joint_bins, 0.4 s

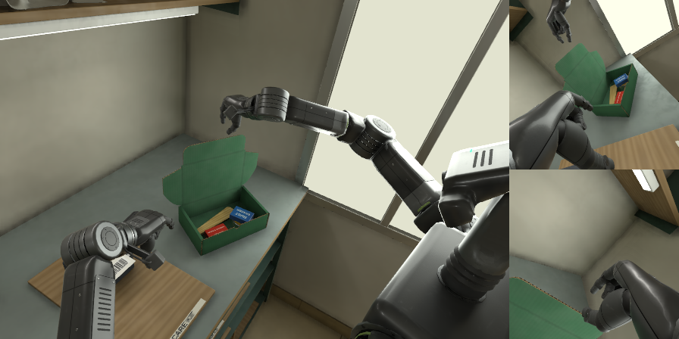R joints 106 20 -83 77 45 -80 67, 663 -88 1184, 38 -6 -92, 91 -16 38, 14, tips 15 26 124, 15 67 126, 6 44 74, -10 40 66, -22 39 60. L joints 67 59 -53 93 111 -62 -37, 507 229 1027, 9 -29 -95, -46 84 -30, 60, tips 15 4 124, 15 -98 125, 7 -44 74, -10 -40 66, -21 -39 60. Torso joints 290. Base. Camera 64 467 1621, 52 -63 -58, -69 -71 14

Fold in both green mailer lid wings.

128 128 128 129 128 127 128 38 128 128 128 128 128 128 128 128 128 128 128 128 128 128 128 128 129 128 129 129 128 128 160 128 128 128 128 128 128 128 128 128 128 128 128 128 128 128 128 120 126 132
